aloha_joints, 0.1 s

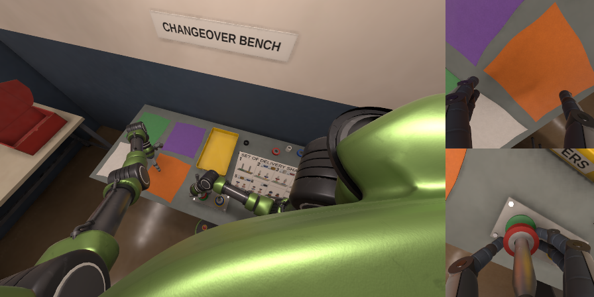R joints -40 -14 99 31 -58 125, 305 27 68, 0 -1 -100, -10 -99 1, 47, tips 0 -31 145, 12 32 146, -12 34 146. L joints 0 39 36 0 -116 0, 599 221 123, 0 0 -100, -100 0 0, 126, tips 0 75 145, 12 -74 147, -12 -74 147. Torso joints 845. Base. Head -22 62. Camera 94 -24 981, 43 -17 -88, -37 -93 0
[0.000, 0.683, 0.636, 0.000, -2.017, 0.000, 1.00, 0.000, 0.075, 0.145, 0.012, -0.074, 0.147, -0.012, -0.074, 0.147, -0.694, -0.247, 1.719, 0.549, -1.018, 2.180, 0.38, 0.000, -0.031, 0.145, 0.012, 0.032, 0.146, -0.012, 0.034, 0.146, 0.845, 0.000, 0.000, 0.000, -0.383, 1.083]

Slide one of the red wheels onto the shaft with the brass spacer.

[0.000, 0.682, 0.637, 0.000, -2.017, 0.000, 1.00, 0.000, 0.075, 0.145, 0.012, -0.074, 0.147, -0.012, -0.074, 0.147, -0.695, -0.245, 1.706, 0.553, -1.006, 2.173, 0.26, 0.000, -0.019, 0.142, 0.012, 0.022, 0.145, -0.012, 0.021, 0.144, 0.845, 0.000, 0.000, 0.000, -0.383, 1.083]
